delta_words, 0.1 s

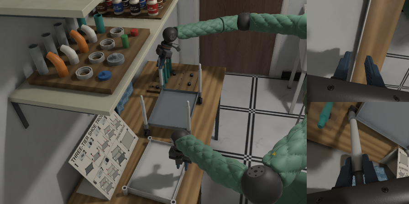R -66 1036 1548, -38 90 -20, 47 0 -88, 20. L 22 1208 902, 1 100 0, 93 -1 -37, 30. Base. Camera 1298, -6 65 76, 100 10 0

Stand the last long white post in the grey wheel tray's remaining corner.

R left 2 down 12 near 1 tipaway 0 close 20 L right 0 B500500500
